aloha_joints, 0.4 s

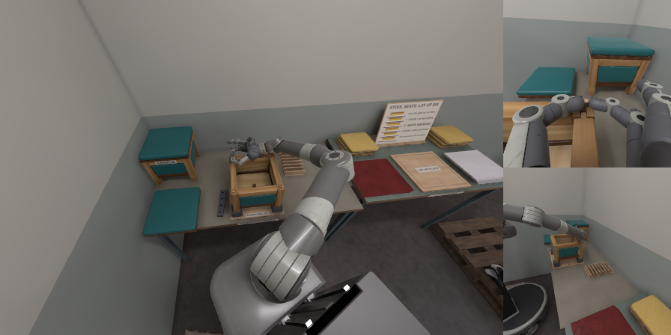R joints 74 86 61 79 -10 66 -41, 681 -159 244, 46 84 -28, 88 -48 0, 7, tips 0 -17 159, 30 94 176, 0 13 161, -30 94 176. Torso joints 863. Base. Head -32 49. Camera 7 116 969, 56 -34 -75, -52 -85 0
[1.291, 1.506, 1.067, 1.375, -0.166, 1.157, -0.708, 0.04, 0.000, -0.017, 0.159, 0.030, 0.094, 0.176, 0.000, 0.013, 0.161, -0.030, 0.094, 0.176, 0.863, 0.000, 0.000, 0.000, -0.550, 0.855]

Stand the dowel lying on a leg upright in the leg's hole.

[1.295, 1.492, 1.073, 1.385, -0.160, 1.158, -0.702, 0.14, 0.000, -0.023, 0.158, 0.030, 0.117, 0.163, 0.000, 0.021, 0.160, -0.030, 0.118, 0.163, 0.863, 0.000, 0.000, 0.000, -0.547, 0.855]
